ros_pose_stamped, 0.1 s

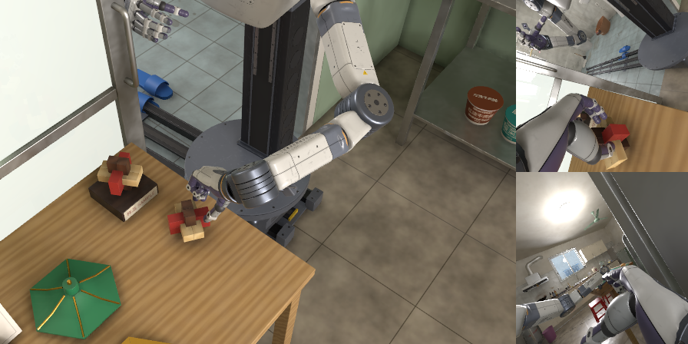R 321 -2 280, -29 94 -15, 86 33 39, 96, tips 15 -12 123, 21 106 124, 4 106 125, -13 107 122, -28 104 102. L 580 282 78, 33 -26 -90, 59 81 -2, 40, tips 15 -19 124, 23 -75 125, 6 -75 125, -10 -40 66, -22 -39 59. Camera 1147 766 1089, -54 -34 -77, -58 82 5
right_pose: {position: {x: 0.3211, y: -0.0017, z: 0.2796}, orientation: {x: -0.318, y: -0.688, z: -0.485, w: 0.437}}
right_gripper: {position: 0.0960}
right_thumb: {thumb_x: 0.0149, thumb_y: -0.0120, thumb_z: 0.1231}
right_index: {index_x: 0.0211, index_y: 0.1056, index_z: 0.1242}
right_middle: {middle_x: 0.0039, middle_y: 0.1063, middle_z: 0.1253}
right_ring: {ring_x: -0.0126, ring_y: 0.1067, ring_z: 0.1216}
right_little: {little_x: -0.0281, little_y: 0.1044, little_z: 0.1022}
left_pose: {position: {x: 0.5796, y: 0.2817, z: 0.0777}, orientation: {x: 0.298, y: 0.929, z: -0.076, w: 0.205}}
left_gripper: {position: 0.0404}
left_thumb: {thumb_x: 0.0151, thumb_y: -0.0193, thumb_z: 0.1244}
left_index: {index_x: 0.0233, index_y: -0.0746, index_z: 0.1250}
left_middle: {middle_x: 0.0058, middle_y: -0.0749, middle_z: 0.1253}
left_ring: {ring_x: -0.0095, ring_y: -0.0400, ring_z: 0.0658}
left_little: {little_x: -0.0215, little_y: -0.0391, little_z: 0.0594}

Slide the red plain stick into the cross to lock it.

right_pose: {position: {x: 0.3209, y: -0.0017, z: 0.2797}, orientation: {x: -0.318, y: -0.688, z: -0.485, w: 0.437}}
left_pose: {position: {x: 0.5626, y: 0.2805, z: 0.1140}, orientation: {x: 0.298, y: 0.929, z: -0.076, w: 0.205}}
left_thumb: {thumb_x: 0.0150, thumb_y: -0.0195, thumb_z: 0.1244}
left_middle: {middle_x: 0.0057, middle_y: -0.0750, middle_z: 0.1253}
left_little: {little_x: -0.0214, little_y: -0.0393, little_z: 0.0595}
